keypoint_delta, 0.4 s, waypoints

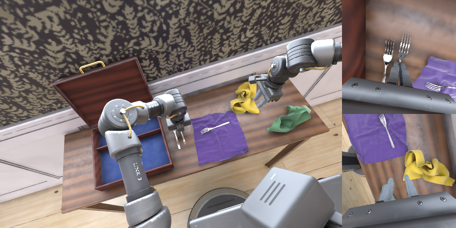R 285 746 457, -20 98 -5, -17 2 99, 30. L -78 871 399, 1 100 0, 97 -1 25, 6. Base. Camera 883, -13 86 49, 99 15 0

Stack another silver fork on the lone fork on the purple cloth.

L503466500505499502497499498
